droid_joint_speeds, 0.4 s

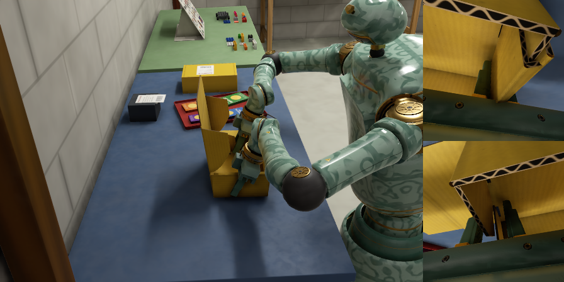R joints 92 37 -88 121 88 -106 117, 519 -124 27, 40 0 -92, 0 100 0, 30. L joints 94 36 -91 119 86 -103 118, 526 118 24, 42 1 -91, -1 100 0, 9. Torso joints 188. Base. Camera 523 1128 768, 5 -87 -50, -100 -4 -5

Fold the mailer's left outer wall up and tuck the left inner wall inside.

[0.00, 0.00, 0.00, 0.00, 0.00, 0.00, 0.00, 0.73, 0.00, 0.00, 0.00, 0.00, 0.00, 0.00, 0.00, 0.92, 0.000, 0.000, 0.000, 0.000]
